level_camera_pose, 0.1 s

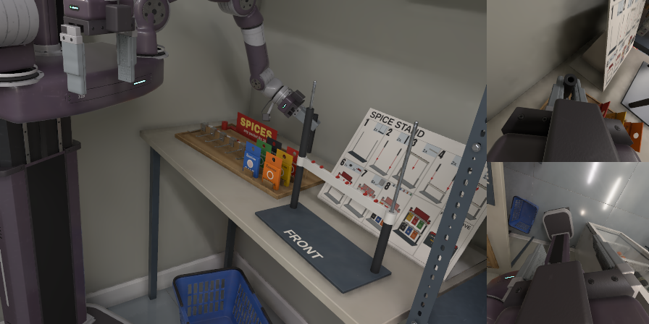R -202 183 674, 1 100 0, -47 1 -88, 94. L 271 436 1312, 80 51 -32, -37 0 -93, 19. Base. Camera 601, 4 41 91, 99 -10 0
R450546419501600500453501412094 L568609578580551468463500407019 B500500500

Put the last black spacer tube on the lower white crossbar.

R450546418501600500453501412094 L570600569577550461456499410000
